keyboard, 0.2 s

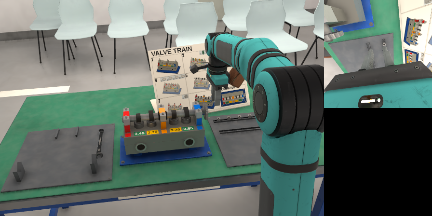R 179 594 991, 0 100 -1, -17 1 99, 27. Camera 1500, -3 53 85, 100 5 0

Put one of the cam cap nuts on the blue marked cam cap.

> d11 f38 w14 e19
